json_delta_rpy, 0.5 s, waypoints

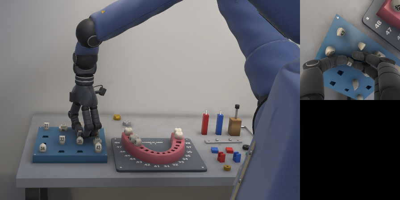R 718 -550 833, 1 0 -100, -83 56 -1, 12, tips 0 -19 159, 15 14 159, -15 17 161. Base. Camera 94 777 1420, 27 -92 -30, -95 -31 7

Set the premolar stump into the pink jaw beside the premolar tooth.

{"arm": {"position": {"x": -7.8, "y": 1.7, "z": 58.7}, "rotation": {"roll": -0.4, "pitch": 0.0, "yaw": -2.0}, "grip": 0.00, "thumb": {"thumb_x": 0.0, "thumb_y": 2.6, "thumb_z": -1.3}, "index": {"index_x": 0.0, "index_y": -0.1, "index_z": 0.1}, "middle": {"middle_x": 0.0, "middle_y": -3.8, "middle_z": -1.4}}}
